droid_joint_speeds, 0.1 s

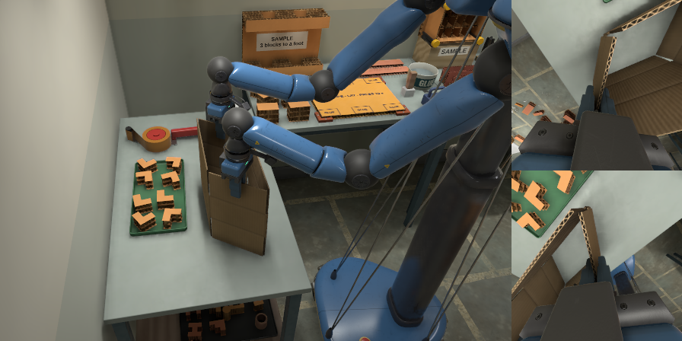R joints -4 35 73 0 -109 31, 631 -176 247, 0 0 -100, -45 -89 0, 8. L joints -14 31 81 0 -112 -13, 589 86 246, 0 0 -100, -45 -89 0, 13. Torso joints 834. Base. Camera 611 912 1048, -6 -75 -66, -100 6 3

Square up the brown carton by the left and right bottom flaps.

[0.00, 0.02, 0.04, 0.00, -0.06, 0.00, 0.95, 0.00, 0.01, 0.06, 0.00, -0.07, 0.00, 0.90, 0.000, 0.000, 0.000, 0.00]
